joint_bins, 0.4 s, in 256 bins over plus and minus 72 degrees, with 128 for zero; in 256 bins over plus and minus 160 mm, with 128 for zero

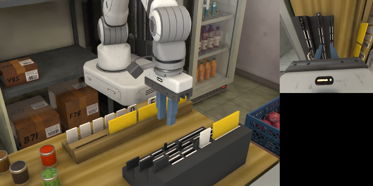R joints -63 38 74 0 68 69, 347 566 170, 0 1 -100, -10 -99 -1, 24. Torso joints 490. Base. Camera 787 949 558, -59 -64 -49, -73 68 -1

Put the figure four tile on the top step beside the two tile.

141 117 152 128 115 115 55 128 128 128 128
